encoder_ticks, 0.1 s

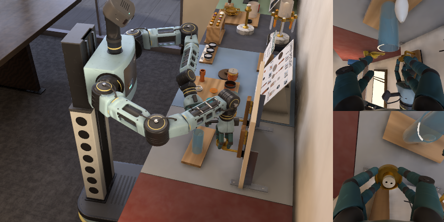R joints 82 34 -75 77 81 -98 -60, 559 -186 898, 1 0 -100, -21 98 0, 38, tips 19 -28 130, 19 26 130, -19 28 131, -19 -26 130. L joints 95 24 -103 115 -133 35 145, 449 -132 929, 39 -72 -58, 88 48 0, 65, tips 19 41 131, 19 -41 131, -19 -41 131, -19 40 131. Torso joints 615. Base. Camera 526 -1338 1950, -14 77 -62, 98 18 0
2986,2434,1191,2926,2971,930,1364,38,19,-28,130,19,26,130,-19,28,131,-19,-26,130,3131,2325,874,3352,533,2441,3696,65,19,41,131,19,-41,131,-19,-41,131,-19,40,131,615,0,0,2048

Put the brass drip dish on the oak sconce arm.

2986,2433,1191,2925,2971,930,1363,24,19,-21,129,20,16,128,-18,17,129,-18,-16,128,3125,2326,873,3351,525,2440,3697,66,19,40,130,19,-41,131,-19,-41,131,-19,40,131,615,0,0,2048
